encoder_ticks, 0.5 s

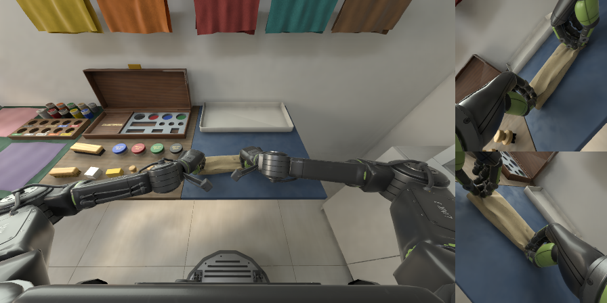R joints 67 41 -87 123 -154 71 -112, 456 -71 829, 15 1 -99, 92 35 14, 0, tips 15 44 122, 21 56 124, 4 54 124, -13 52 122, -28 54 109. L joints 52 47 -75 131 15 -74 64, 442 110 835, 25 0 -97, -92 31 -24, 0, tips 16 -44 122, 21 -58 125, 4 -54 123, -12 -53 122, -27 -55 109. Torso joints 363. Base. Head 0 49. Camera 100 0 1329, 66 0 -75, 0 -100 0
2806,2511,1055,3444,293,2855,773,0,15,44,122,21,56,124,4,54,124,-13,52,122,-28,54,109,2643,2587,1190,3533,2219,1204,2773,0,16,-44,122,21,-58,125,4,-54,123,-12,-53,122,-27,-55,109,363,0,0,2048,2049,2602

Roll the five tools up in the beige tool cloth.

2798,2513,1053,3444,296,2850,777,0,17,53,118,21,49,122,4,52,123,-13,52,122,-28,54,109,2636,2584,1187,3524,2237,1202,2768,0,17,-53,119,20,-50,123,4,-53,123,-12,-53,122,-27,-55,109,363,0,0,2048,2049,2602
